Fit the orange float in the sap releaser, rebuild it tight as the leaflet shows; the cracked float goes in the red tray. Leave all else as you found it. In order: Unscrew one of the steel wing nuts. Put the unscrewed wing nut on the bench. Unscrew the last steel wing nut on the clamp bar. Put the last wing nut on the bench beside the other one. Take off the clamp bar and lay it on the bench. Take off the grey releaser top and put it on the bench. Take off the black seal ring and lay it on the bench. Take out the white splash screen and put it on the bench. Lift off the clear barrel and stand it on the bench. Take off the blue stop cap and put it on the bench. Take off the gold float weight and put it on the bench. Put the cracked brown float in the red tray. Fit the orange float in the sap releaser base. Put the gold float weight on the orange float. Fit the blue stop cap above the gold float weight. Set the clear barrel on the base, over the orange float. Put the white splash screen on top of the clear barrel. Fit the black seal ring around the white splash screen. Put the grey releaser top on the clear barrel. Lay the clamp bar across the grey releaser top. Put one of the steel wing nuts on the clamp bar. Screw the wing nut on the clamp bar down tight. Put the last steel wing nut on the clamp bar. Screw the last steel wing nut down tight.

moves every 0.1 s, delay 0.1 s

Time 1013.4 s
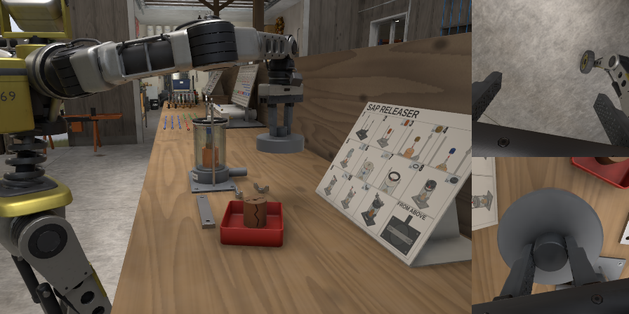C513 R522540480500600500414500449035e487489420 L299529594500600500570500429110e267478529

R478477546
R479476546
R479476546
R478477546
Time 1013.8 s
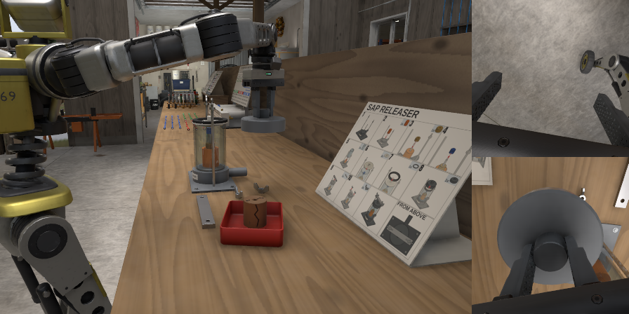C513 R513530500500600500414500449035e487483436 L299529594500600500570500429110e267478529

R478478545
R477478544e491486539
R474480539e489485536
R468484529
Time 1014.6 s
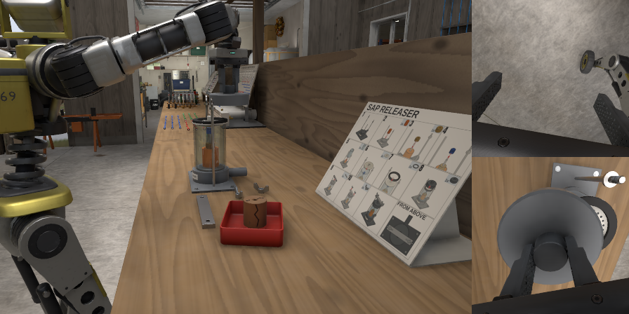C513 R485517526500600500414500449035e482474454 L299529594500600500570500429110e267478529

R473518494
R487522497
R495520499
R499512499
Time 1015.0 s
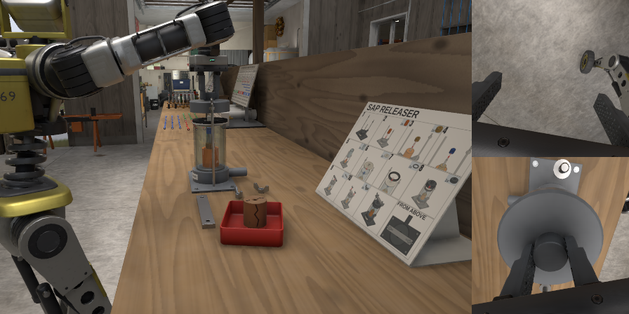C513 R475524524500600500414500449035e484477453 L299529594500600500570500429110e267478529

hold
hold
hold
R500502500
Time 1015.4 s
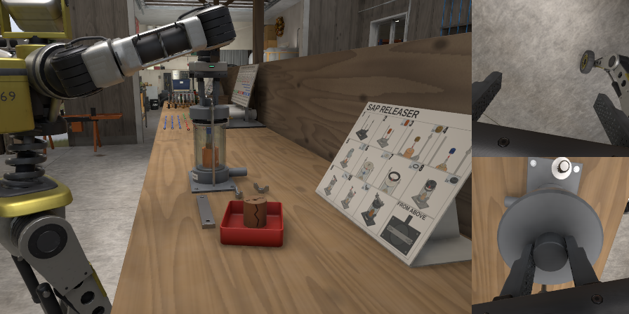C513 R475526524500600500414500449035e484478452 L299529594500600500570500429110e267478529

R500506500
R500508500
R500508500
R500507500
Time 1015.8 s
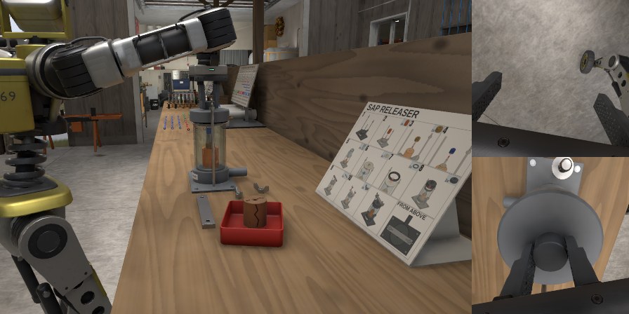C513 R475530524500600500414500449035e484479452 L299529594500600500570500429110e267478529

R500506500
R500504500
hold
hold
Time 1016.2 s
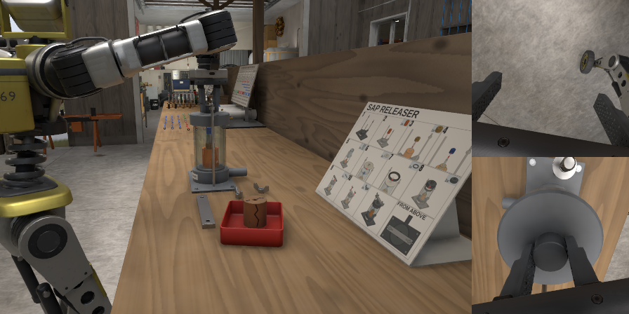C513 R475532524500600500414500449035e485480452 L299529594500600500570500429110e267478529

R500501500500500500516
hold
hold
hold
R500494499e498493500
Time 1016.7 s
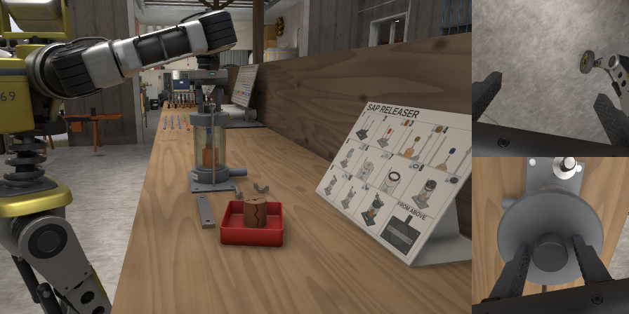C513 R475532524500600500414500449051e485480452 L299529594500600500570500429110e267478529

R500484499
R500478497
R501478492500501500500
R504484480500504500500
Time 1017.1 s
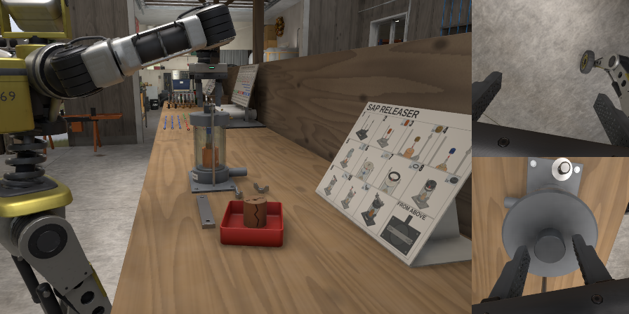C513 R475525523500600500414500449051e484476450 L298529594500600500570500429110e267478529

R506492464500506500500
R507501453500507500509
R506507449500508500500
R503515450499508500500
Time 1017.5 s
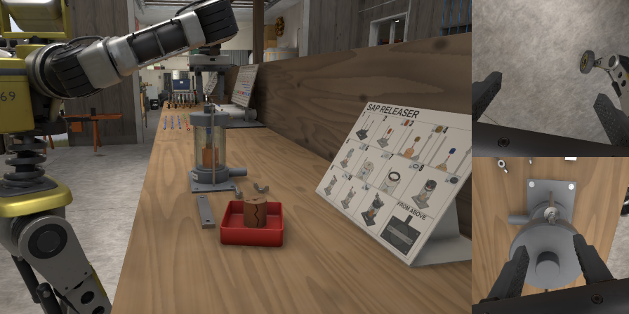C513 R478523506500600501409501458060e486478432 L299529594500600500570500429110e267478529

R499523453499508500500
R496530456500509500500
R494535458500509500500
R493538461499508501500
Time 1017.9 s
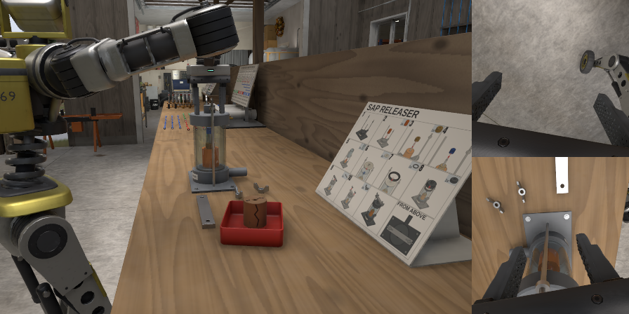C513 R477534486501600501405501470060e484487412 L299529594500600500570500429110e267478529

R493539466499506501500
R494542471500505500500
R496545477500505500500
R497547483500504500500e492512486
